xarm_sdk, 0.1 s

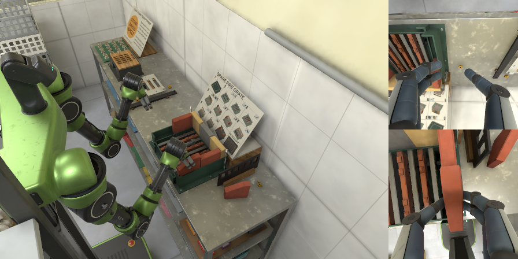R 534 27 157, 39 -6 -92, -2 -100 6, 24, tips 0 -21 145, 12 21 146, -12 21 147. L 484 431 246, 29 -3 -96, 10 99 0, 43, tips 0 30 145, 12 -29 146, -12 -29 146. Base. Camera 142 -734 1247, 34 62 -71, 88 -48 1
right.set_servo_cartesian([534.4, 26.9, 156.6, 176.3, -23.3, 0.1])
right.set_gripper_position(162)
right.move_thumb(0.0, -20.5, 144.7)
right.move_index(11.5, 20.7, 146.4)
right.move_middle(-11.5, 20.6, 146.8)
left.set_servo_cartesian([484.2, 430.9, 245.8, -179.8, 17.0, 174.2])
left.set_gripper_position(288)
left.move_thumb(0.0, 30.5, 145.5)
left.move_index(11.5, -29.3, 146.4)
left.move_middle(-11.5, -29.3, 146.3)
base.move(0.0, 0.0, 0.0)

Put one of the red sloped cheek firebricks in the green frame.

right.set_servo_cartesian([533.6, 26.5, 138.0, 176.3, -23.4, 0.1])
right.set_gripper_position(62)
right.move_thumb(0.0, 0.0, 136.4)
right.move_index(11.5, 3.0, 140.0)
right.move_middle(-11.5, 2.9, 140.6)
left.set_servo_cartesian([483.9, 430.9, 246.0, -179.8, 17.1, 174.2])
left.set_gripper_position(289)
left.move_thumb(0.0, 29.9, 145.4)
left.move_index(11.5, -28.6, 146.3)
left.move_middle(-11.5, -29.2, 146.2)
base.move(0.1, 0.0, 0.0)
